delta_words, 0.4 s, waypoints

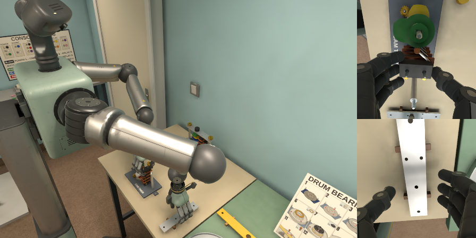R 1 882 634, 2 100 -1, 63 -2 -78, 65, tips 0 -42 145, 23 41 146, 0 41 147, -23 41 147. L -164 821 841, -1 100 1, 79 0 62, 45, tips 0 31 145, 23 -27 146, 0 -32 147, -23 -27 146. Base. Camera 939, 0 53 85, 100 0 0

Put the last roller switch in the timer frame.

R right 1 down 17 tipaway 0 close 11t500507500i500493500m500493500r500493500 L up 1 close 2i500500500m500500500r500500500 B500500500
